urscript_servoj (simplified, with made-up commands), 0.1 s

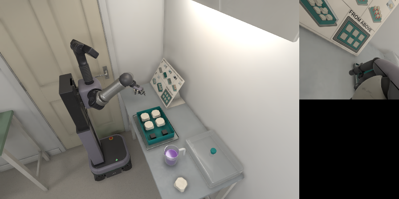R joints 130 15 54 121 85 76 -48, 431 -13 104, 0 -1 -100, 83 -55 0, 52, tips 12 -5 105, 13 84 105, 6 36 62, -8 34 56. Torso joints 749. Base. Camera 132 -1125 1099, 24 69 -68, 93 -36 -3
servoj([2.2775, 0.2646, 0.9498, 2.1069, 1.4751, 1.3337, -0.8433])
rq_move(89)
set_thumb([0.012, -0.005, 0.105])
set_index([0.013, 0.084, 0.105])
set_middle([0.006, 0.036, 0.062])
set_ring([-0.008, 0.034, 0.056])
set_torso([0.749])
set_base([0.000, 0.000, 0.0000])

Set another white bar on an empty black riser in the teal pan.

servoj([2.2234, 0.1155, 1.0266, 1.9688, 1.4584, 1.2820, -0.9714])
rq_move(90)
set_thumb([0.013, -0.004, 0.105])
set_index([0.013, 0.083, 0.105])
set_middle([0.006, 0.037, 0.062])
